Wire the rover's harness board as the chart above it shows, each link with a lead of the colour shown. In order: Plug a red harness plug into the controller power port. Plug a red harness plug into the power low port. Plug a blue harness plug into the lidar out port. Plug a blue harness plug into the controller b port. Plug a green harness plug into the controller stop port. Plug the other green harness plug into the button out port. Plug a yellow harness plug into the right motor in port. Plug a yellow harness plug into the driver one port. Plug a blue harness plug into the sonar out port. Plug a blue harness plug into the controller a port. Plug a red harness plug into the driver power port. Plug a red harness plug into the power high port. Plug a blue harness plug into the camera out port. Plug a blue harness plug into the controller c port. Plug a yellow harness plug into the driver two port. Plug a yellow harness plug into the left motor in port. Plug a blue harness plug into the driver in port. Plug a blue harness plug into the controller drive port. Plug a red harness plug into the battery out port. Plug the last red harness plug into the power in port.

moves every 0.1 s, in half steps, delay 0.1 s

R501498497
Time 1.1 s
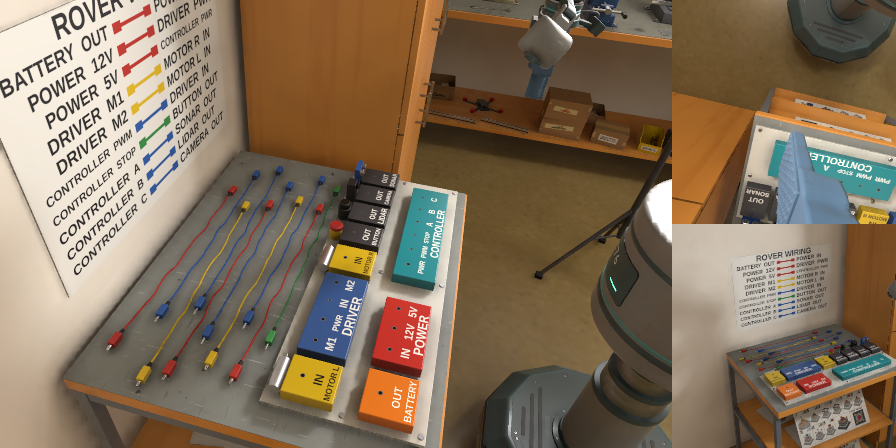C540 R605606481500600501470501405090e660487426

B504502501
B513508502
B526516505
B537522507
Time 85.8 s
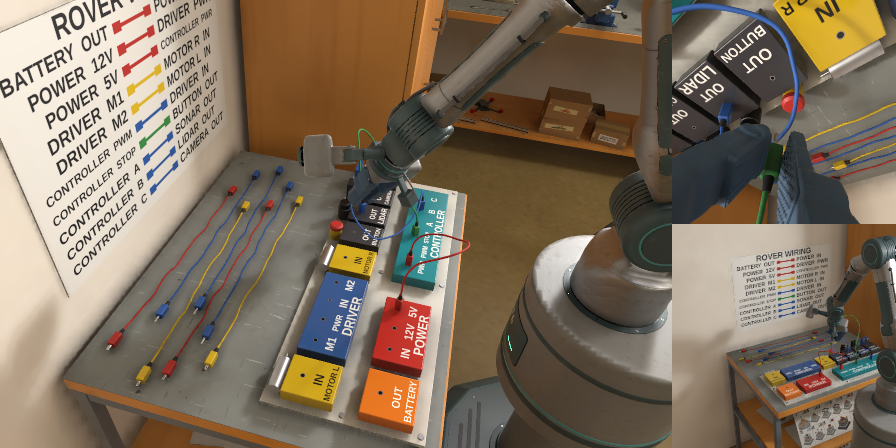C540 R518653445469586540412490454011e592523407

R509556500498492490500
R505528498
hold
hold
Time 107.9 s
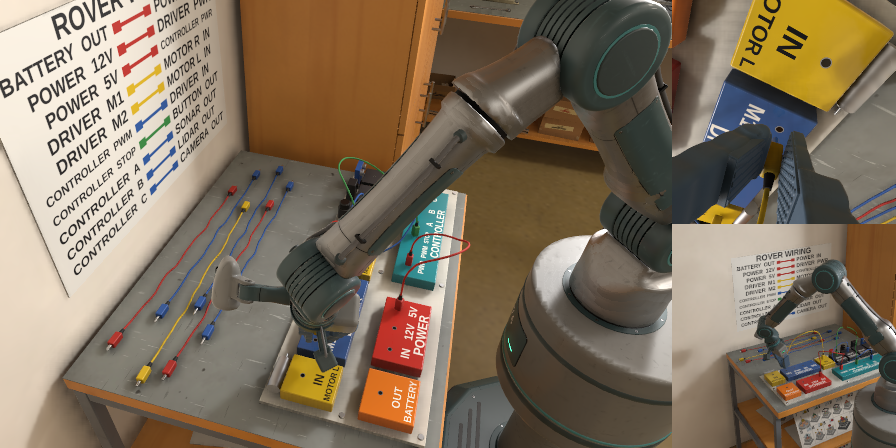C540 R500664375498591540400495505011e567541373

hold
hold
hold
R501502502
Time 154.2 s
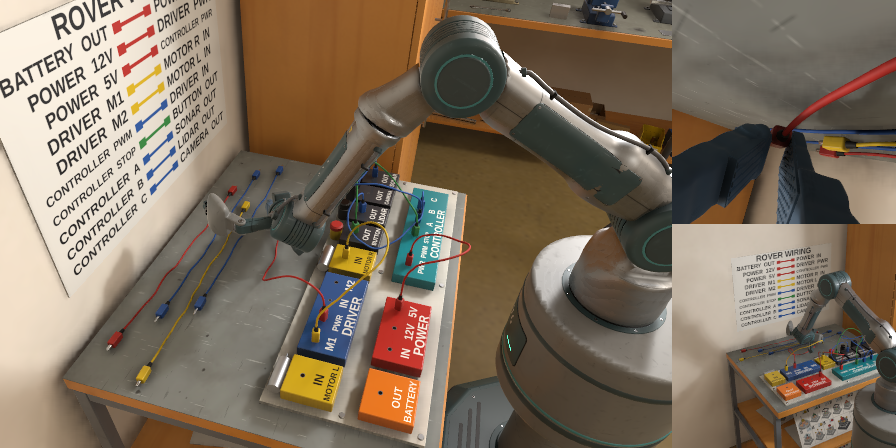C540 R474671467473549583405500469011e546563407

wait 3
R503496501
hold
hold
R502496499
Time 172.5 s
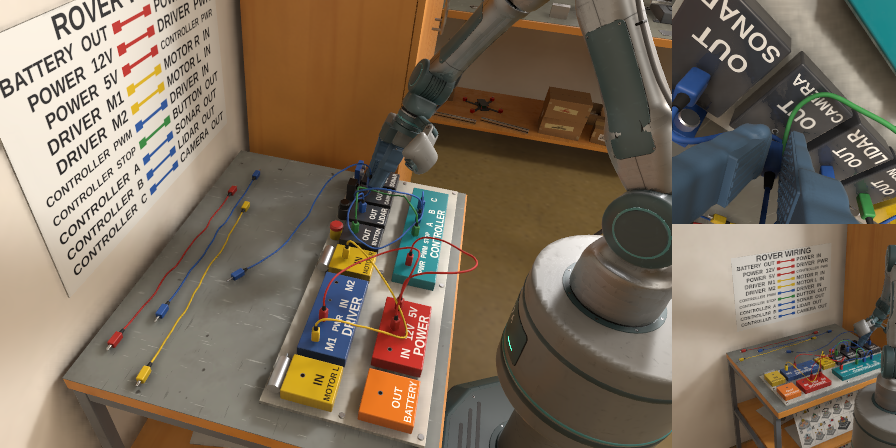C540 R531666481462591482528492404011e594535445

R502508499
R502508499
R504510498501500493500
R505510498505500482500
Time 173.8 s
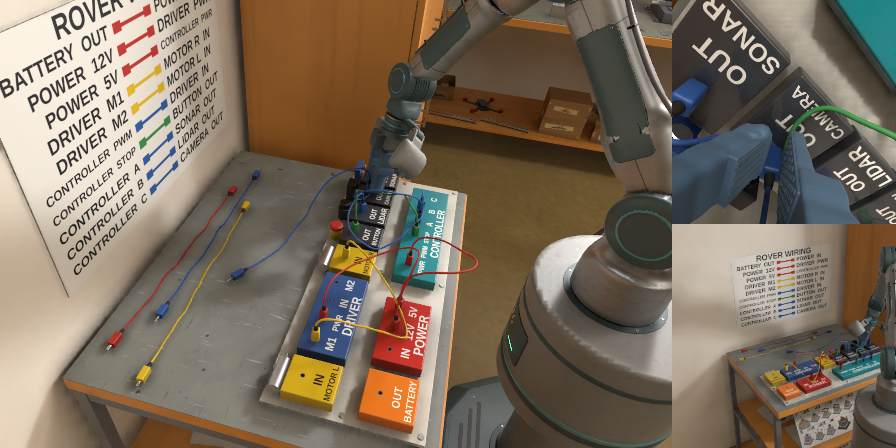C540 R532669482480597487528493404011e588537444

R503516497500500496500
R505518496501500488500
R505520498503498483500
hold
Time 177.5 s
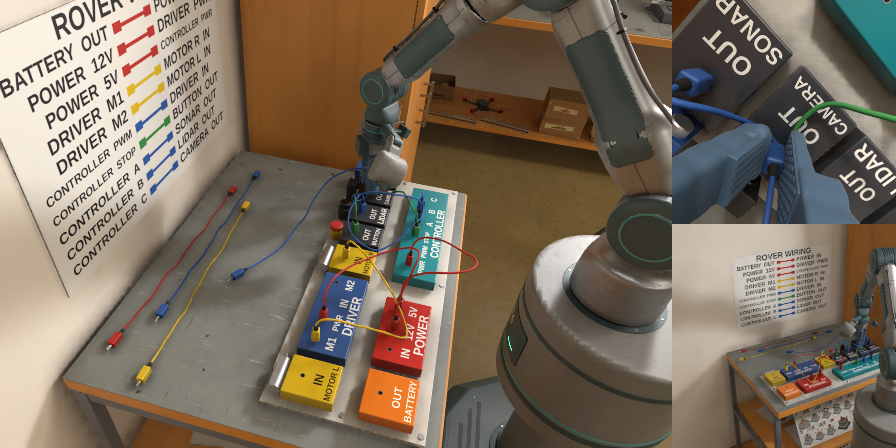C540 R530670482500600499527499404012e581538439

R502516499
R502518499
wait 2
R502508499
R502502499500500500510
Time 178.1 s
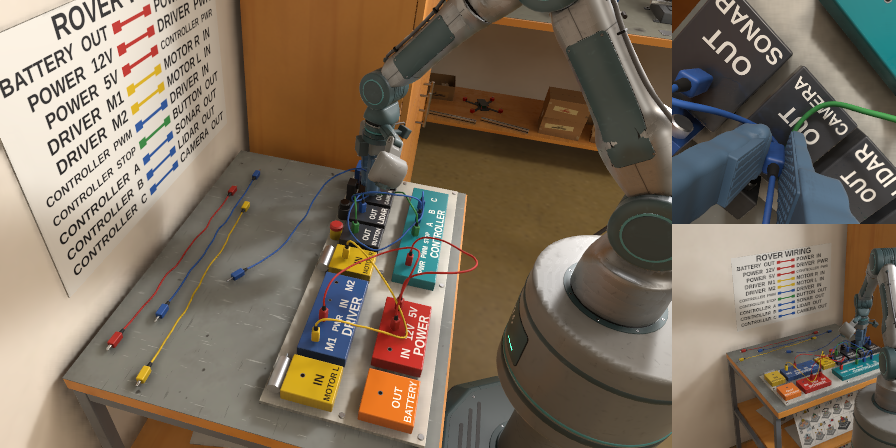C540 R530670482500600499527500404012e581539440

R502500499500500500508
hold
hold
hold
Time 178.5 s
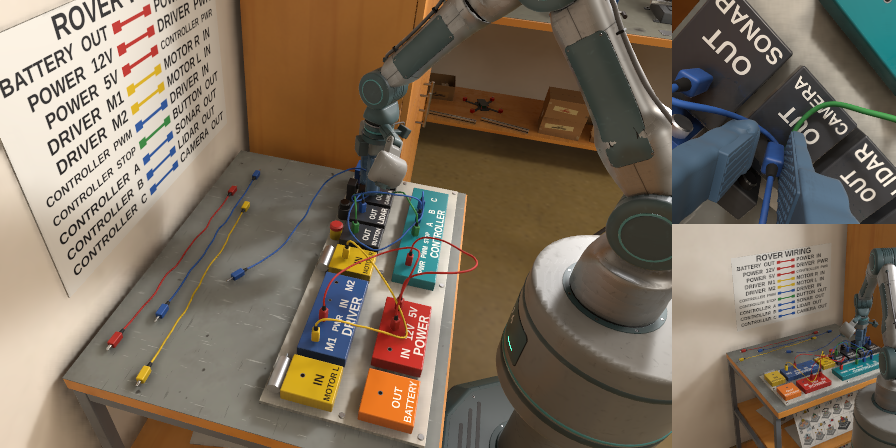C540 R530670482500600499527499404020e581538439

R503492497
R503486497
R501492497
R502500499
R502502499502500499480
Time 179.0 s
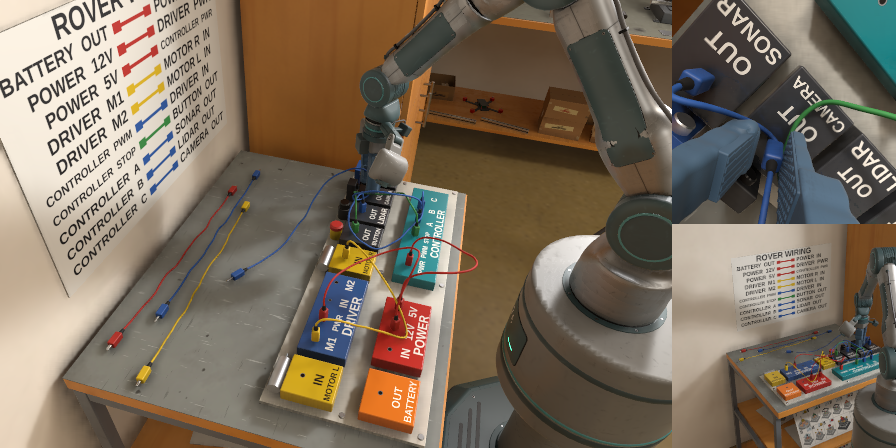C540 R530669481500600499527499404020e582538439

R502500499
hold
hold
hold
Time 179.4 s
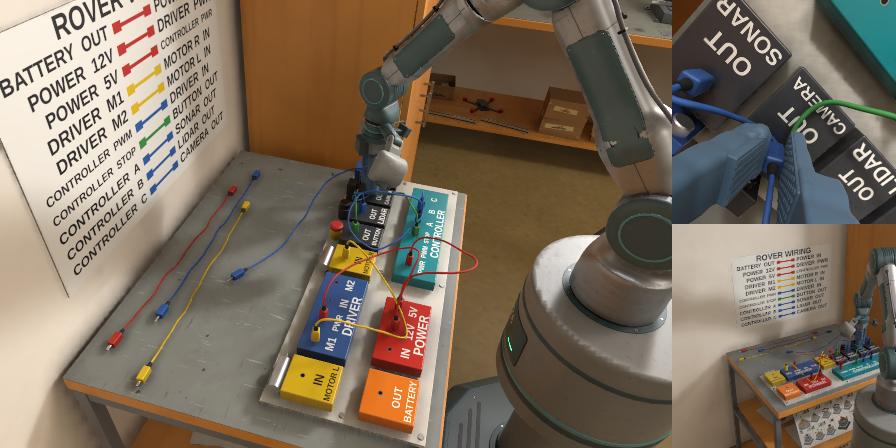C540 R530670481501600500527500404012e582538439

R500494500
R500492500
R500488500
R502482499
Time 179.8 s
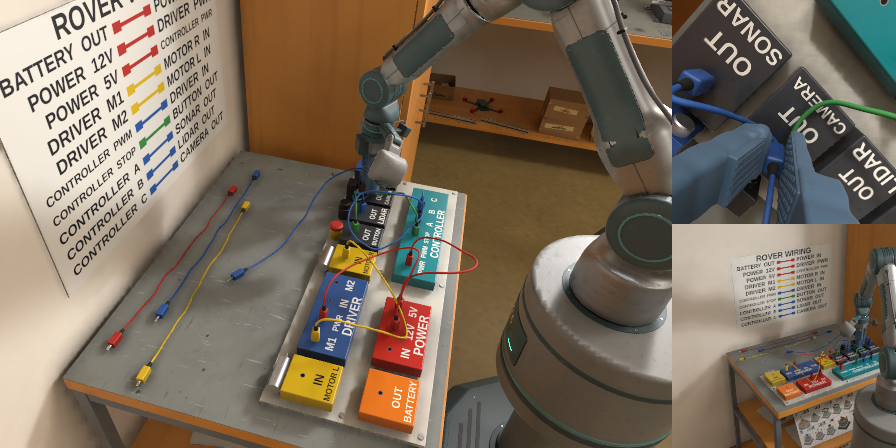C540 R530669482501600499527499404012e582538439

R502478499
R501476497
R499468498
R499456498
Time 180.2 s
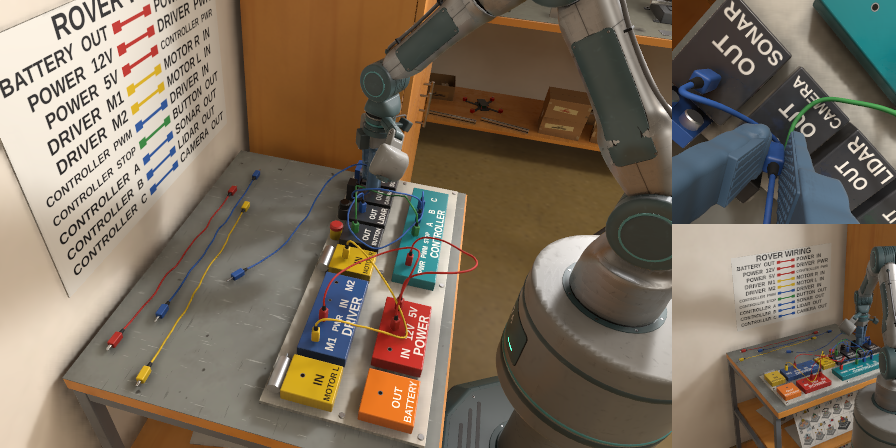C540 R530664482500600500527500404012e584535437

R501438497
R501422497
R501416497
R502418499
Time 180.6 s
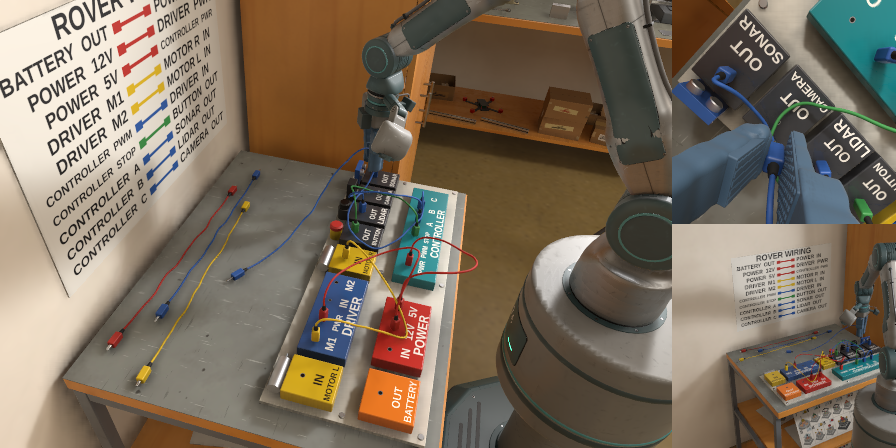C540 R530652482500600500526500404012e588531433

R502432499
R501448497
R501470497
hold
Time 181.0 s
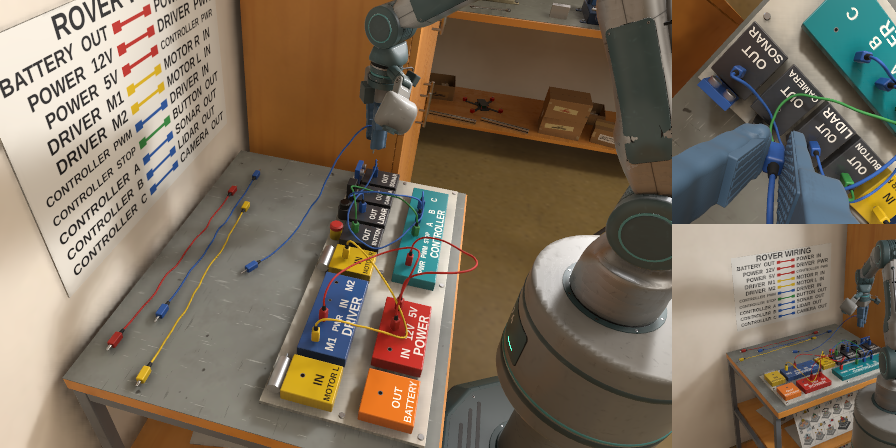C540 R530638482500600500526500404012e594527429

hold
hold
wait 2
R501498497
R501500497
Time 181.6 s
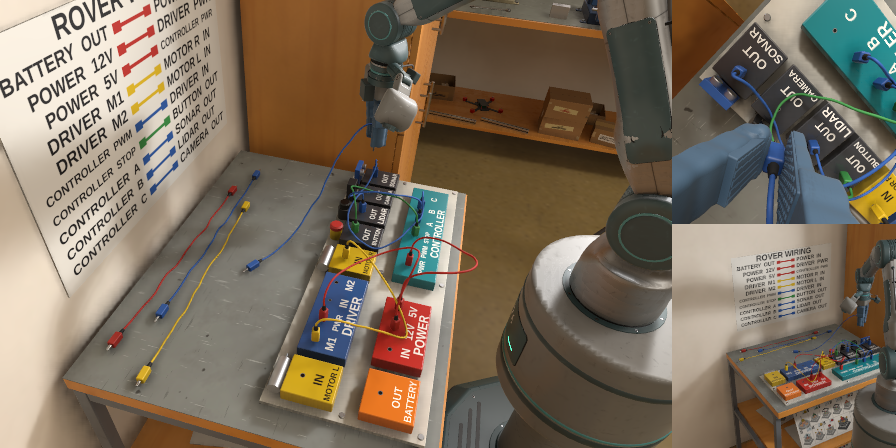C540 R530638482501600500526500404012e594527429

hold
hold
hold
R499522494498508501500
R497548488498516501500
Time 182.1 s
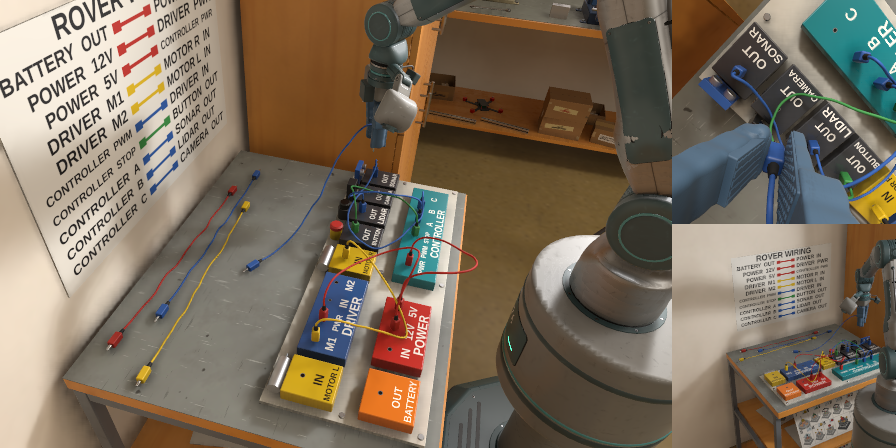C540 R530639482501600500526500404012e593527429

R496560486498518501500
R498556486499516503500
R500556485499516503500
R499556487499516503500
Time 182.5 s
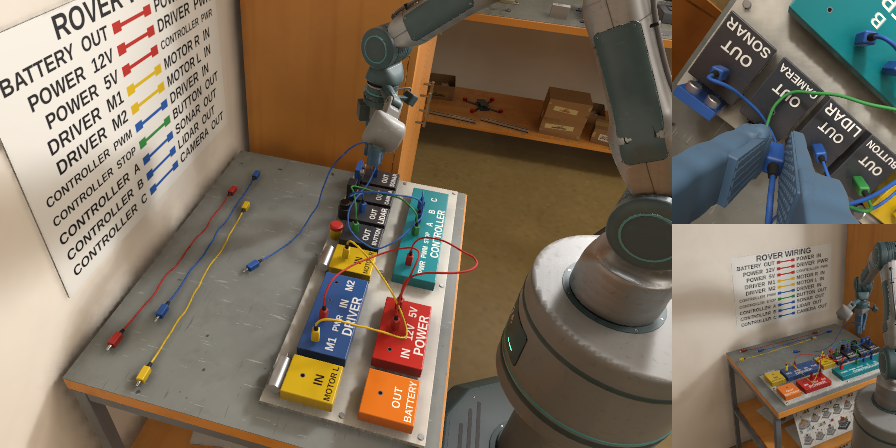C540 R529651479500600498515498401012e589530432

R499550492498510501500
R500542496
R501532497
R502524499
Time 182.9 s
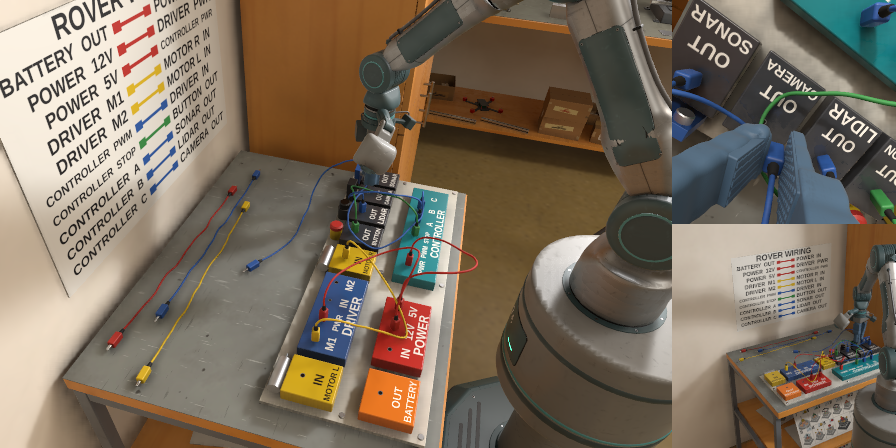C540 R529662478499600497507497400012e585534435

R503514503
R505506506
R507500510
R508498514
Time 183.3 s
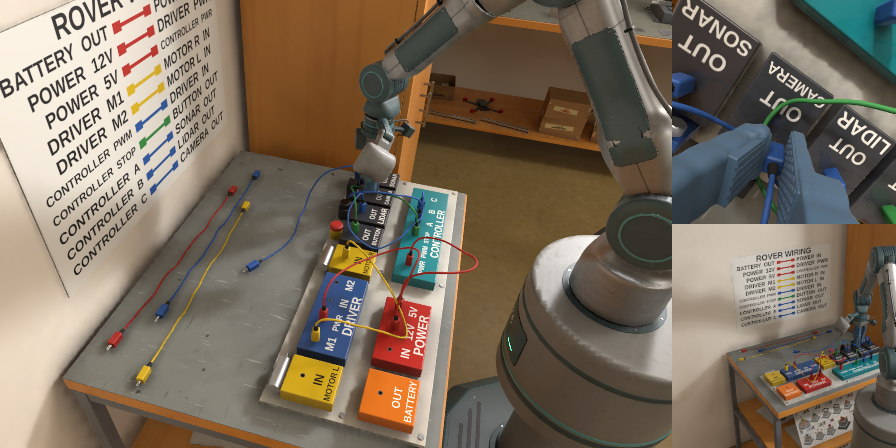C540 R529666479499600497507497400012e583536437

R509498516
R507498516
R507498515
R508496514
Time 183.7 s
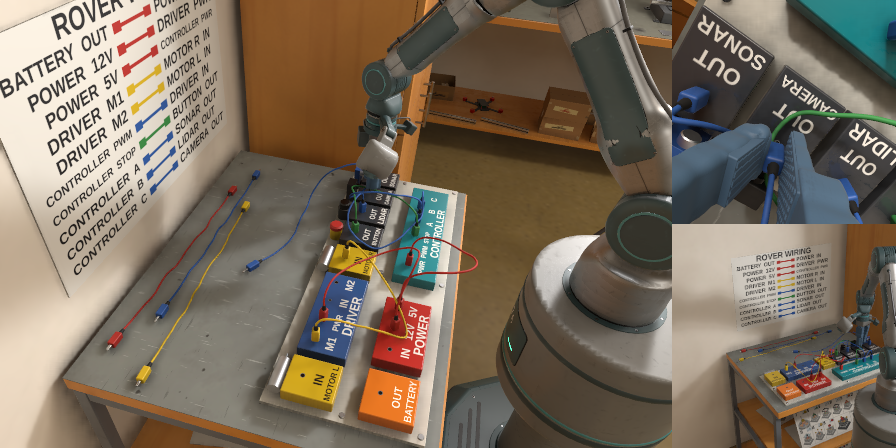C540 R531666482499600497507497400012e584537439

R508496512
R504496509
hold
R500498496
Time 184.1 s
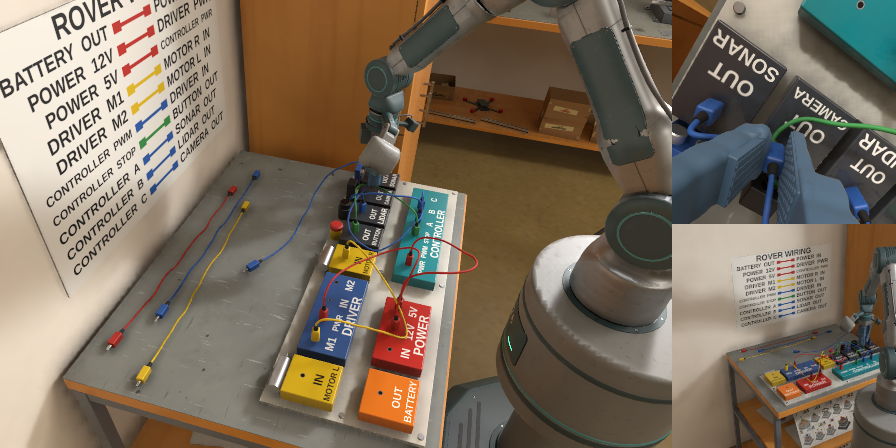C540 R532666485499600497507497400012e584537440

R499498487
R494496481
R493496479
R494496481
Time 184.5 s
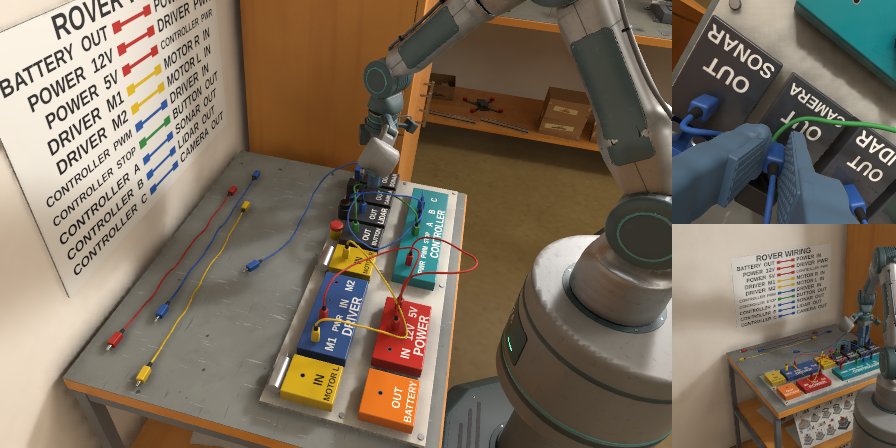C540 R531666483499600497507498400012e584537439

hold
hold
hold
R501498497
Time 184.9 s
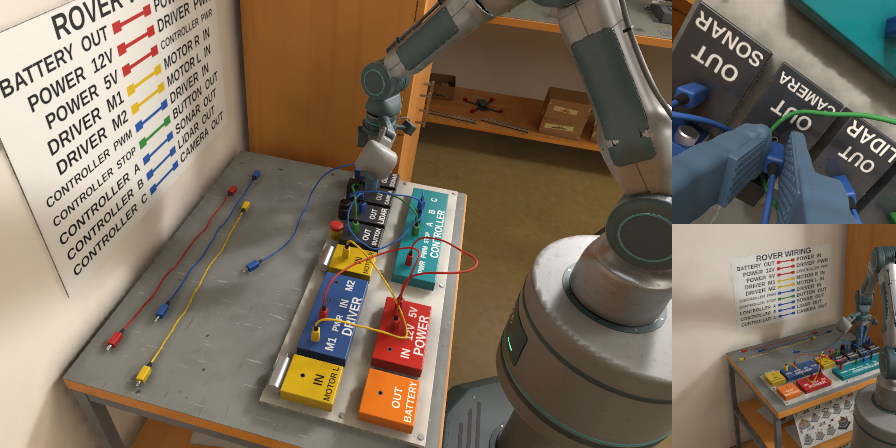C540 R530666481499600497507497400012e583536438

R503502497
R503506497
R502506499
R502506499502500499500
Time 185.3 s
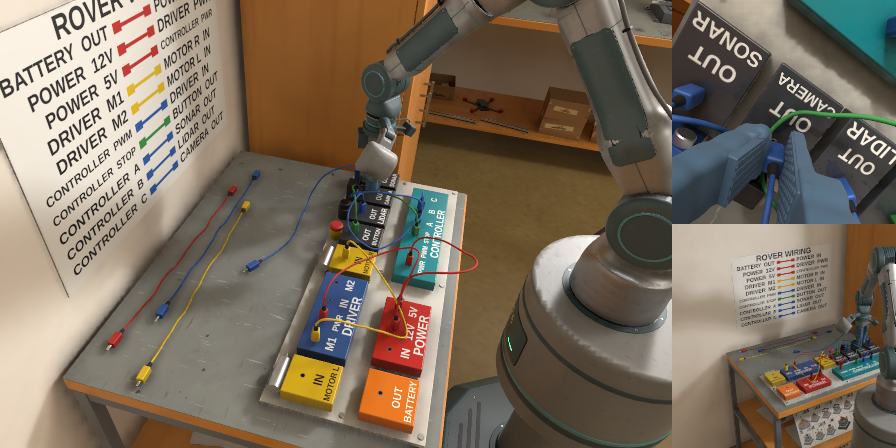C540 R530667481499600497507497400012e583537439

R501510497
R503512497
R503510497
R503508497
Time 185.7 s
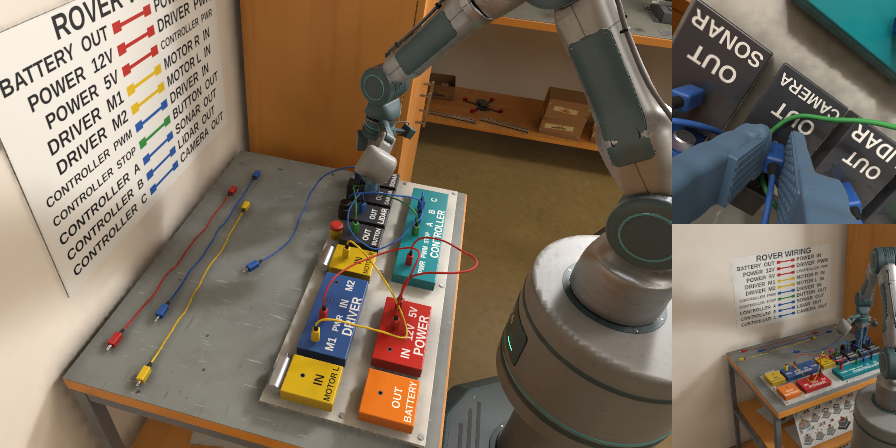C540 R530669481499600498507499400012e582537439

R503510497
R503512497
R503514497
R503516497
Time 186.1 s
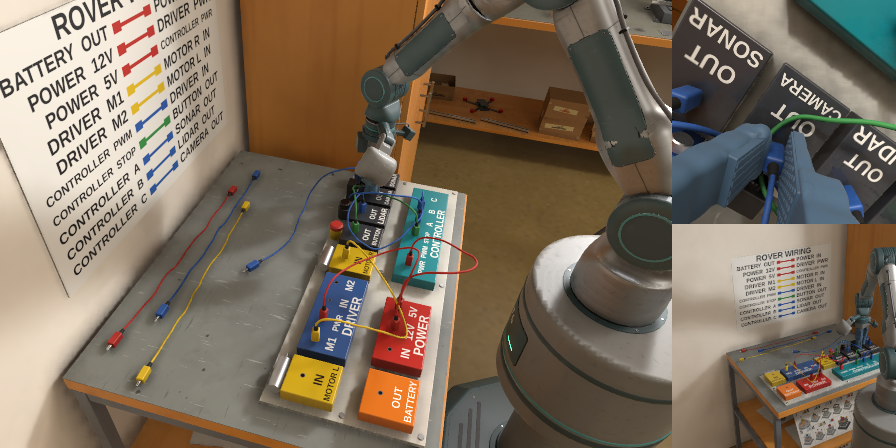C540 R530669481499600499507499400012e582538439

R503518497
R503514497
hold
R503516497
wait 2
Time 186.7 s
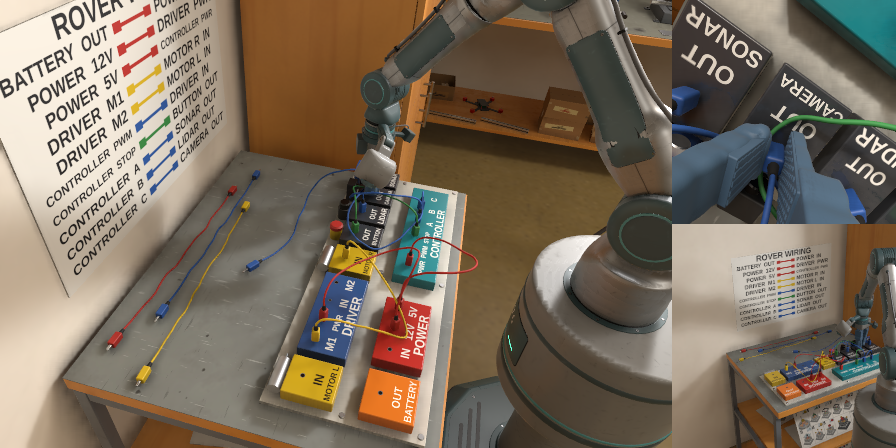C540 R530670481499600499507499400012e581538440

R503508497
R503500497498500501510
R503500497498500501508
hold
R503498497
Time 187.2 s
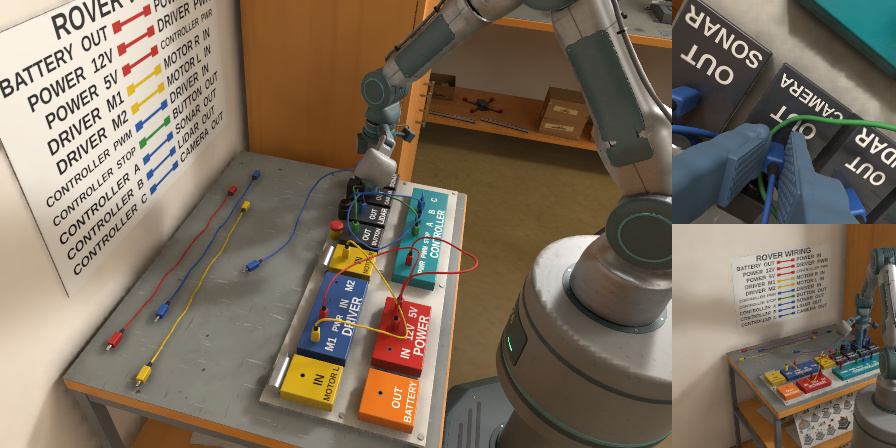C540 R530670481499600498507498400018e582538440

R501494497
R495488494
R485478491500502500507
R477462493502506504500
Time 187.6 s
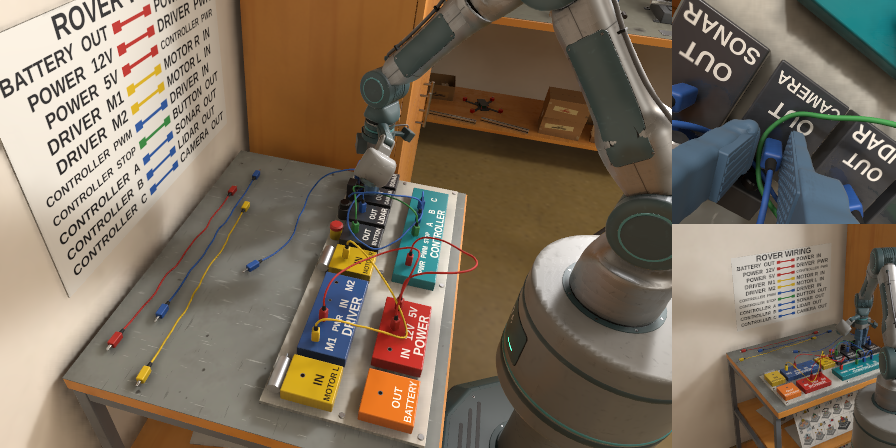C540 R529669480499600498507498400020e582538439

R471446493500512511500
R460426489495528518500
R451414483488544523500
R442414473480554524500
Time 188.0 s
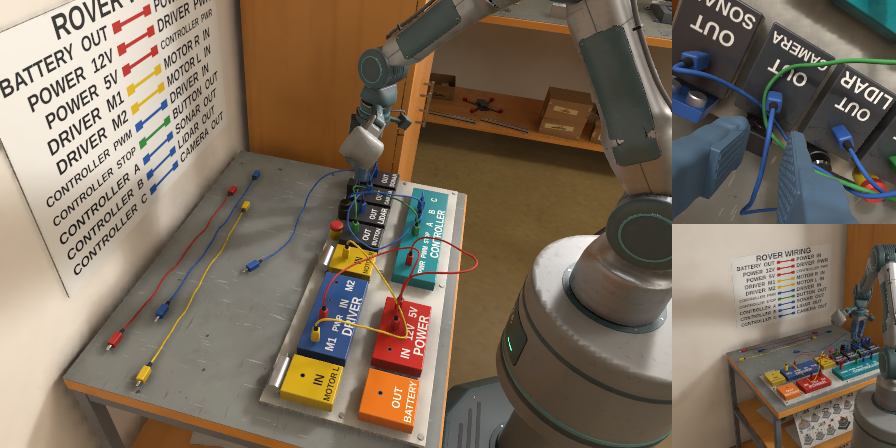C540 R522657479489599497492496400027e585534435

R437422462473556523500
R434434450468556521500
R434446440460556518500
R435462433454554514500
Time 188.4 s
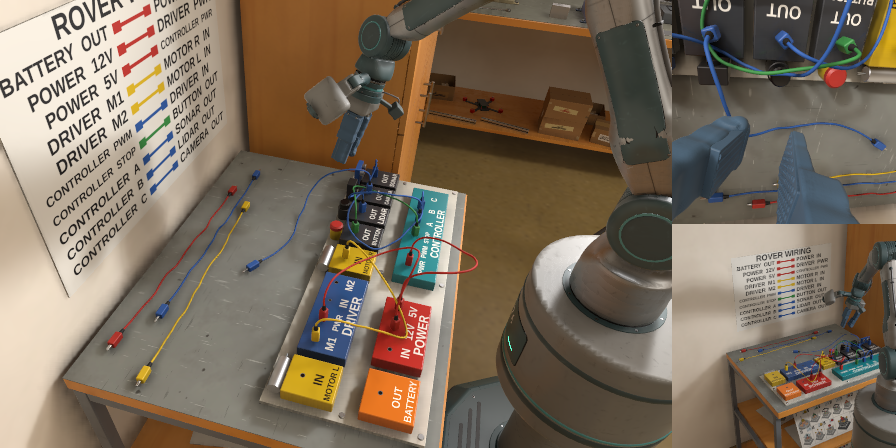C540 R508642470470594486455473415027e590529431

R436474430450552511500
R437486427448550506500
R437492427446548502500
R438502429443546499500
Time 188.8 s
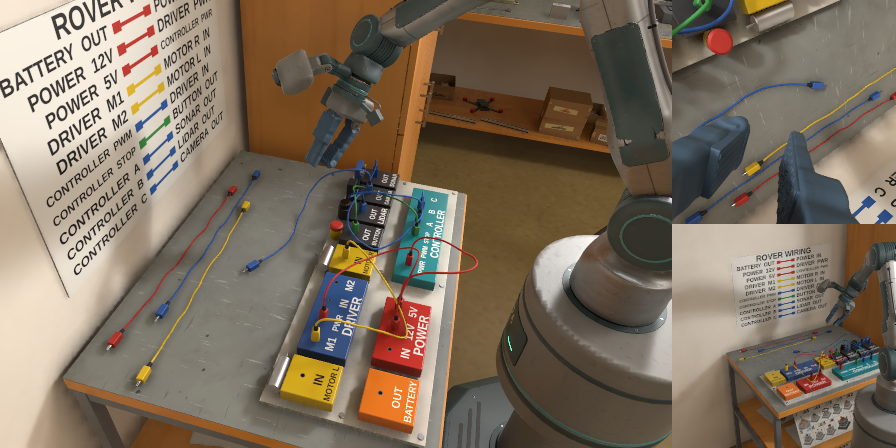C540 R494637456456583467431445453027e588530430

R440508430441544496500
R443516431439542492500
R443522431440540489500
R447536436439540486500
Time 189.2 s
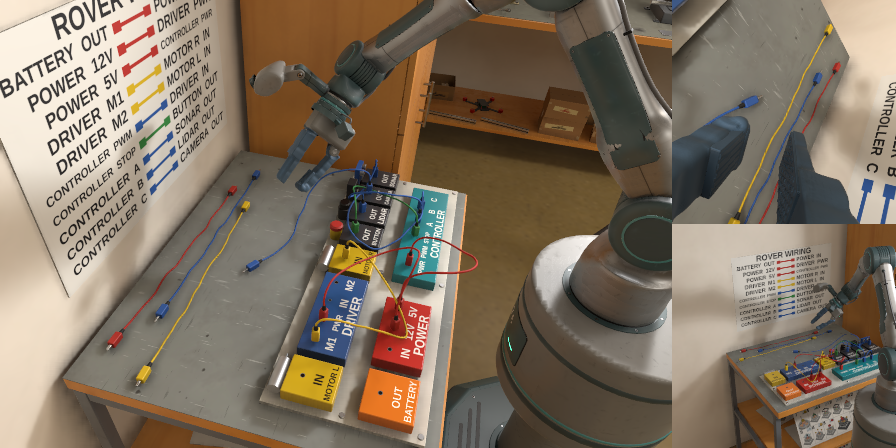C540 R479640440445566449420441510027e577538433

R452550442440538483500
R459566453443538480500
R468576462444536477500
R480584474448534477500
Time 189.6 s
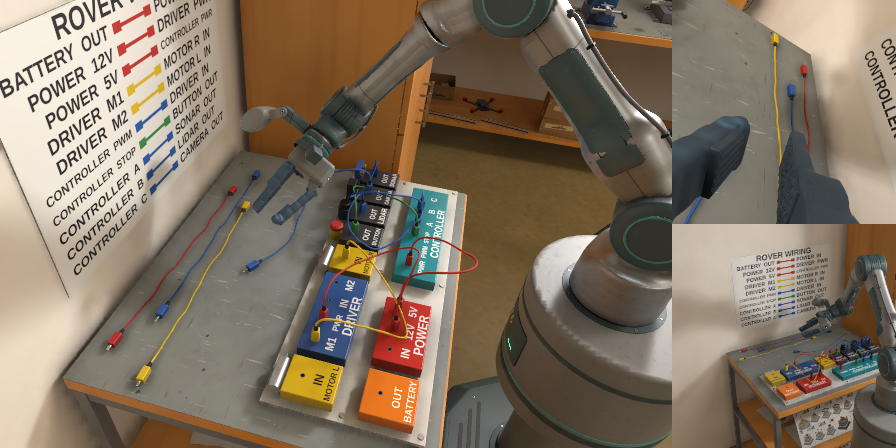C540 R470653430438550440422467553027e565550436

R488586483455530478500
R496572491471522484500
R500554496484512489500
R503528497
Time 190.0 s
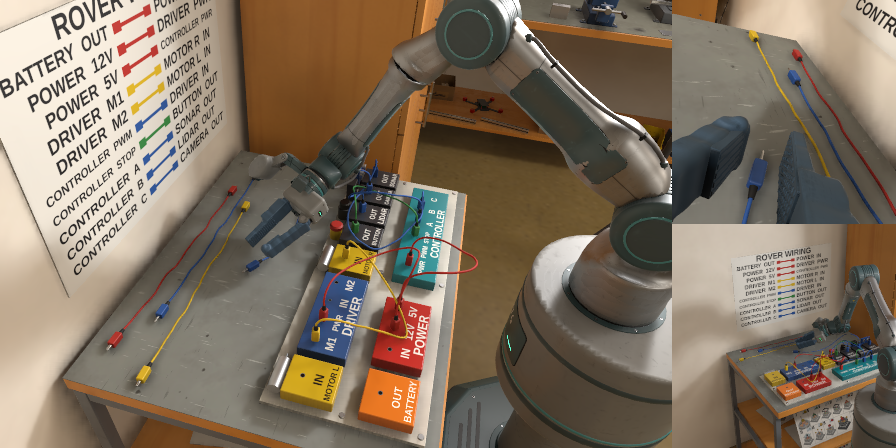C540 R468667428433544440430490570027e558560440

hold
hold
hold
R498506495500498500493
R494514492500496500500
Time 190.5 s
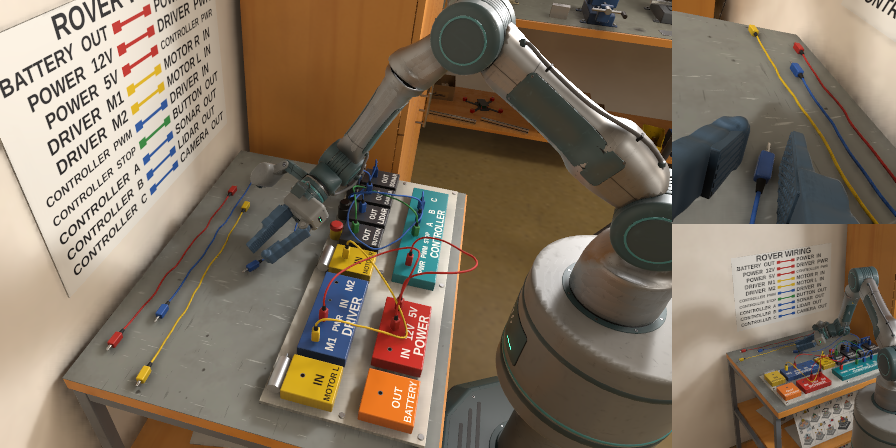C540 R468670428434544439430492571027e557563440

R491518491
R493514490503498501500
R497516493
R500514496
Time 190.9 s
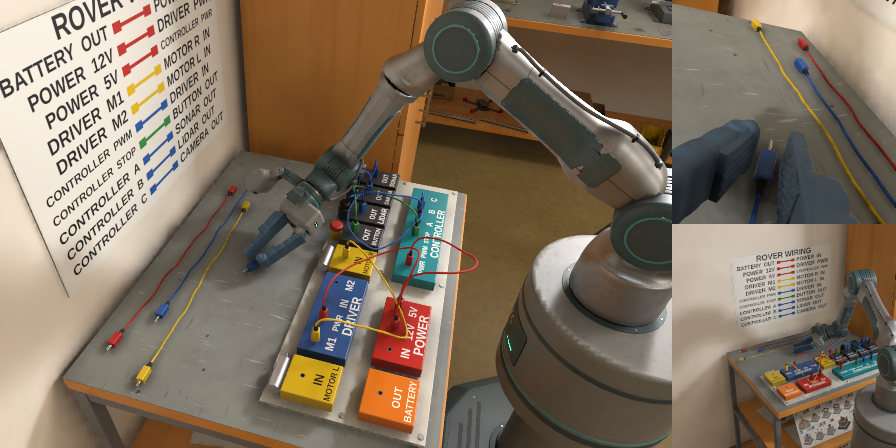C540 R466673426435544438428491569020e555566440

R502510499
R504506498
hold
hold
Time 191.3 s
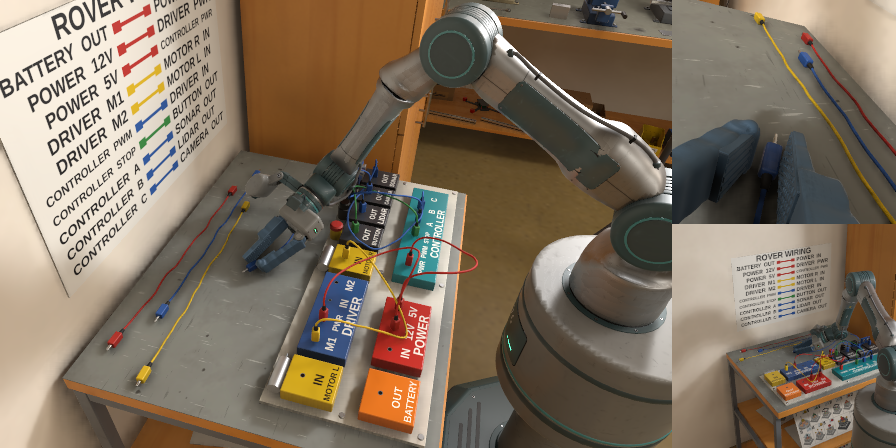C540 R466676426435544438428491569020e554568441

hold
R501498497500500500480
hold
hold
hold
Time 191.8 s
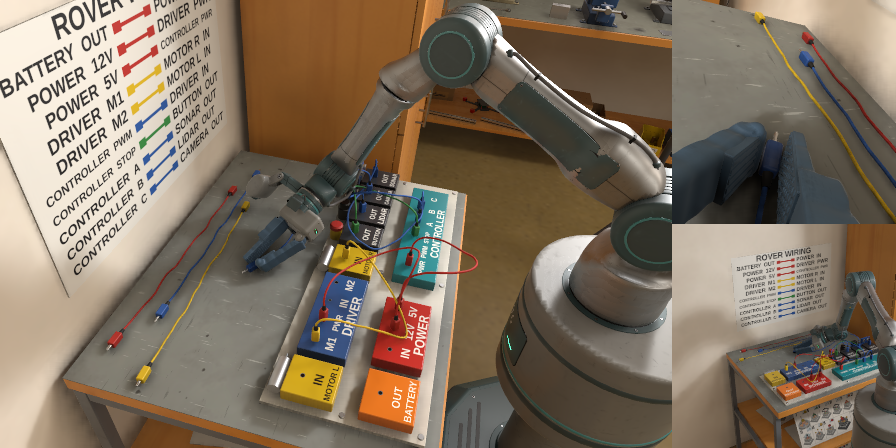C540 R466676426435544438428491569012e554568441

hold
hold
R502490499
R502478499
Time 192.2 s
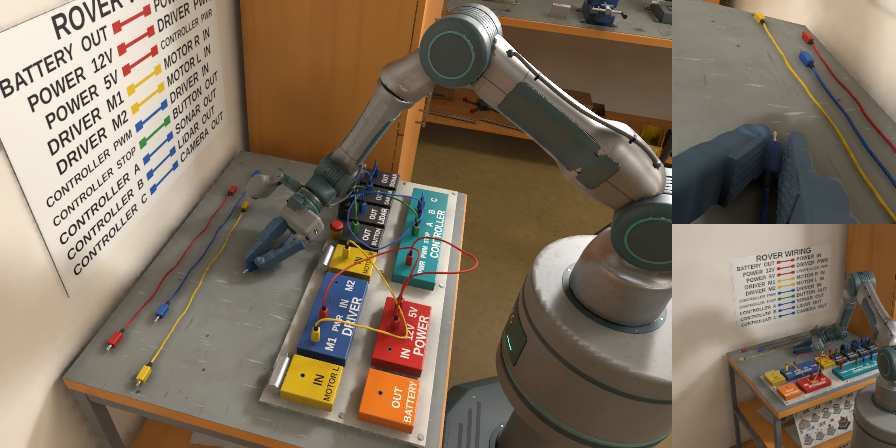C540 R466676426435544438428491569011e554568441

R503464503
R509458505
R510466507
R505482502
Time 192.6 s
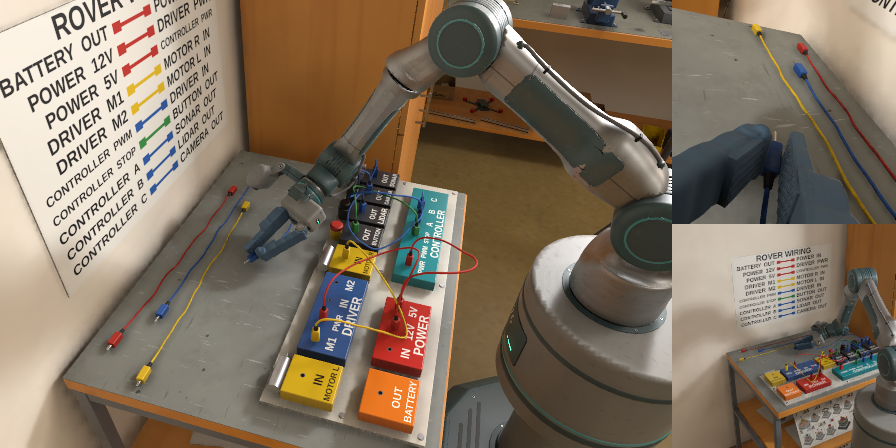C540 R467670427435544438428491569011e556564440

hold
hold
R508472508502500504500
R514444516509498509500
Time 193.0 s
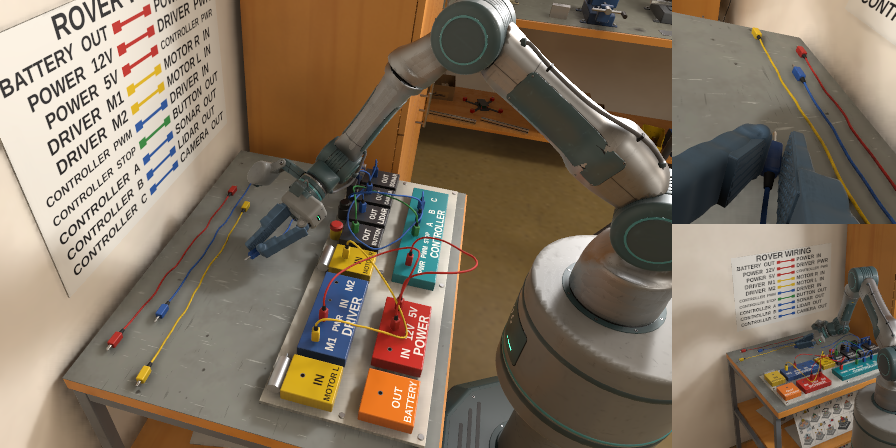C540 R468667427434544438428490569011e558561440

R520418524523492518500
R523408527536484526500
R526402530544478531500
R529404531550476533500
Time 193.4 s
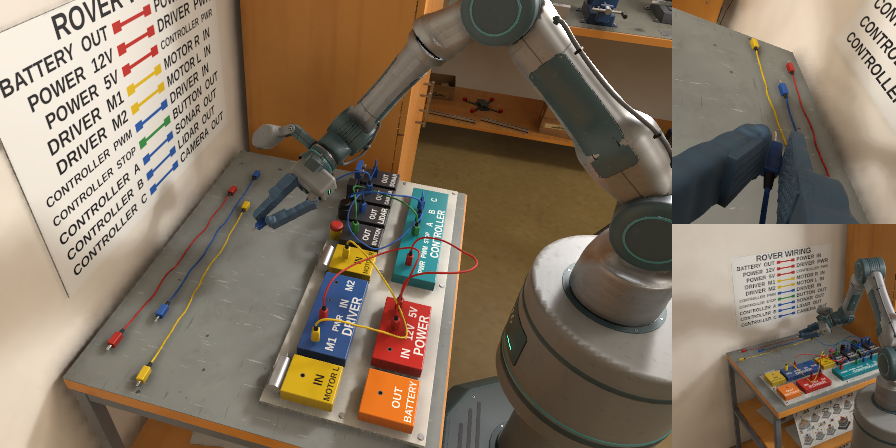C540 R472651432433546442427467559011e566551438

R534408531552476534500
R540412530554474533500
R550422534555474530500
R560432537556474528500
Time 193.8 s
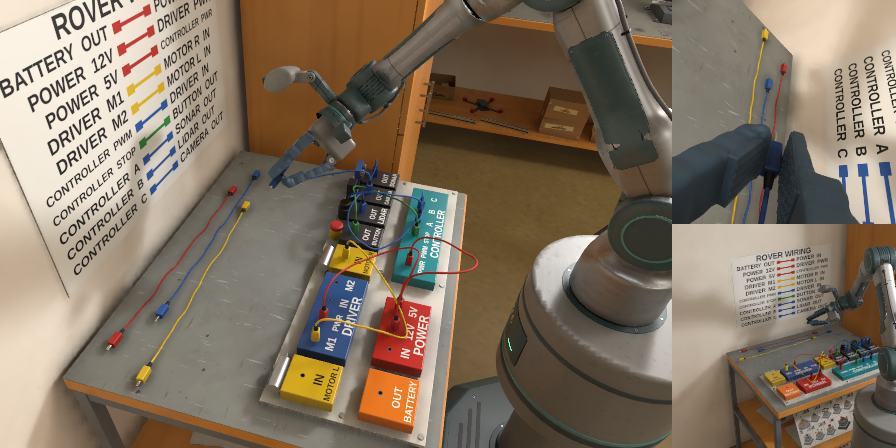C540 R480632440431551449431432525011e580536434

R571448536557474525500
R582462536557472520500
R591478536557470516500
R596492534556470512500
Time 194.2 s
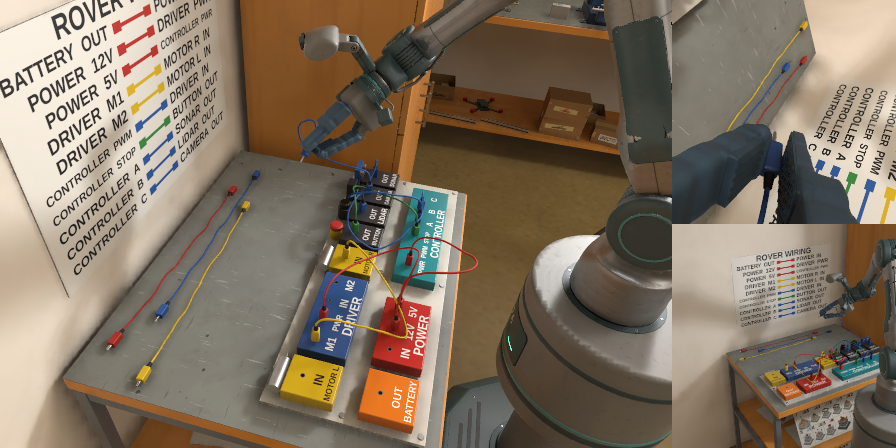C540 R496622448431559459444420479011e595526428

R600504532555468511500
R601510534556466508500
R600512537555464506500
R599512539554464504500
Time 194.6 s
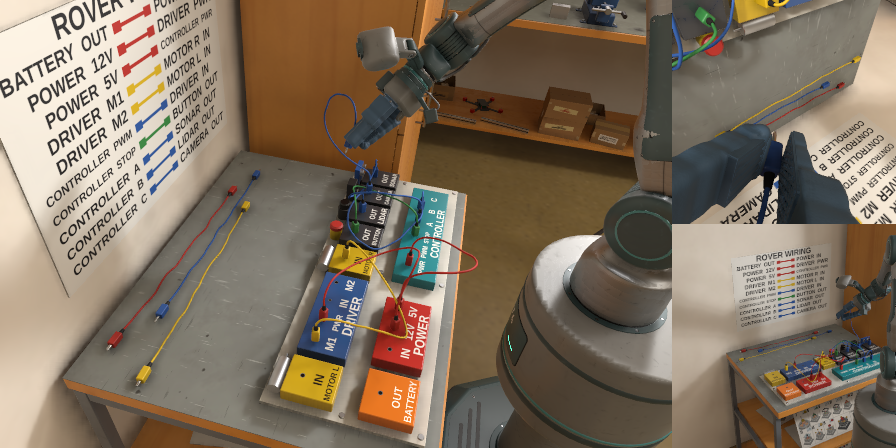C540 R519624457434570470464437431011e611519421

R598514542553464501500
R599516546552464499500
R600516552551464497500
R598520557550466495500
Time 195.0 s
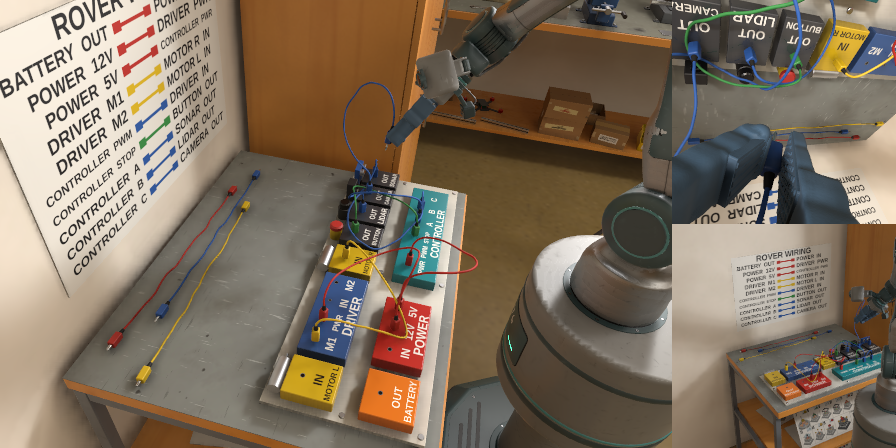C540 R538626465439577481484464408011e618517418

R593536557544464491500
R587556553536462488500
R570582543524458485500
R550602528515456485500
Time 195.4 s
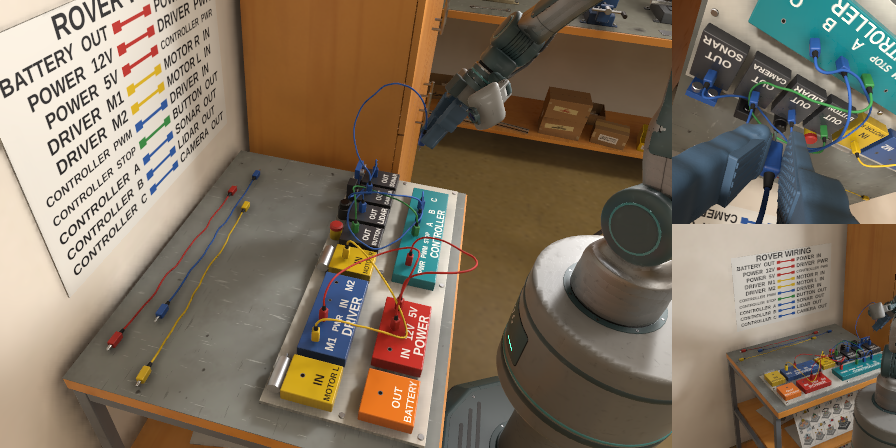C540 R557635477447584489511494401011e621517419

R531610515509456485500
R519604504503462488500
R512582497498476490500
R506556495495490494500
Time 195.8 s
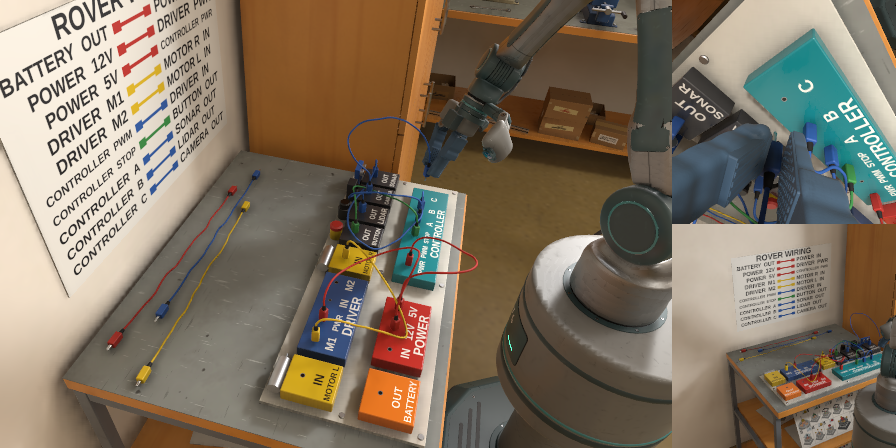C540 R563660480461589478541495409011e612527442

R503528497
hold
hold
hold
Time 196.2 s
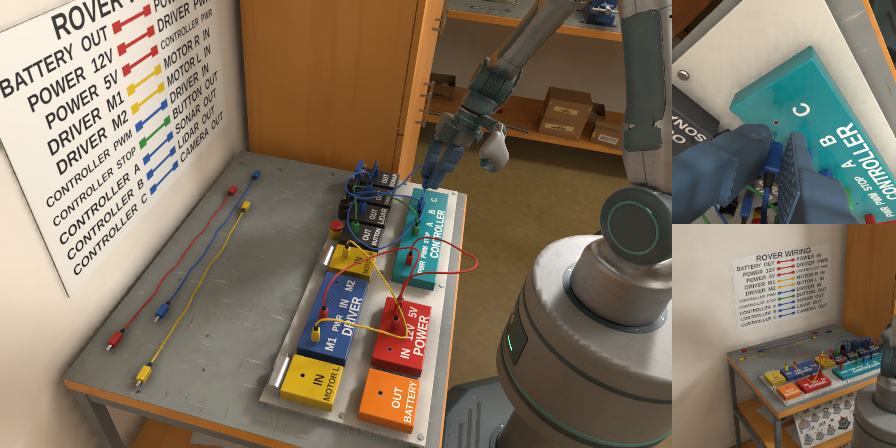C540 R563663480463590476542493409011e610529445

hold
hold
R501502497
R501508497
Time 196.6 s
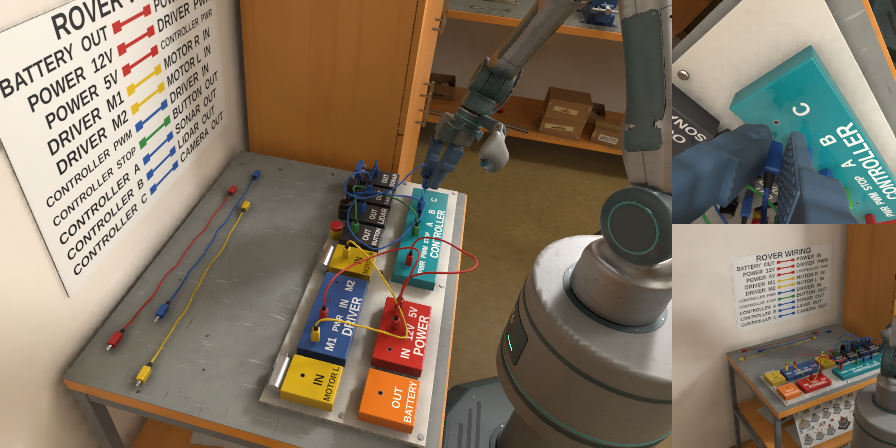C540 R563664480463590476542493409011e610529445

R501510497
R499508498
R499508498
R501508497
